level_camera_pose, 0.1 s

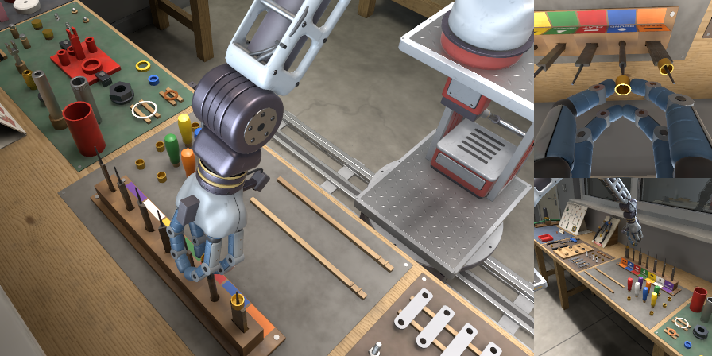R -93 592 323, -25 94 -24, 69 0 -72, 14, tips 18 -15 146, 18 15 146, -18 5 146, -18 -7 146. Camera 786, 0 78 63, 100 0 0
R477648331475594476569500428014t500500500i500500500m500500500r500500500

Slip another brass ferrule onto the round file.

R477650331475594476569500428000t500505498i500492497m500493497r500507497
